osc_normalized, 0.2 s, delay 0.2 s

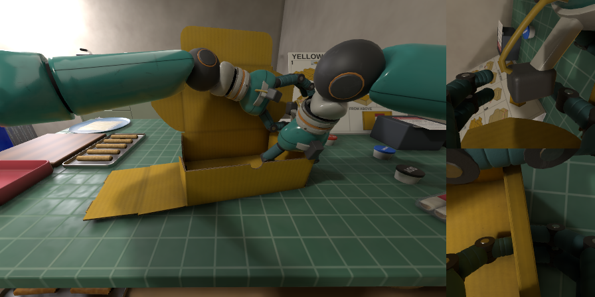R 540 -141 5, 48 6 -88, 15 -99 2, 5, tips 0 -12 128, 12 10 130, -12 11 129. L 588 -174 129, 22 -91 -35, -9 34 -94, 60, tips 0 39 146, 12 -38 146, -12 -38 147. Base. Head 0 26. Camera 195 0 218, 90 0 -43, 0 -100 0

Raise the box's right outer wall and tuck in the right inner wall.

[0.000, 0.000, 0.000, 0.000, 0.000, 0.000, 1.00, 0.000, 0.000, 0.000, 0.000, 0.000, 0.000, 0.000, 0.000, 0.000, -0.001, 0.004, -0.045, 0.000, 0.000, 0.000, 0.04, 0.000, 0.000, 0.000, 0.000, 0.000, 0.000, 0.000, 0.000, 0.000, 0.000, 0.000, 0.000, 0.000, 0.000]
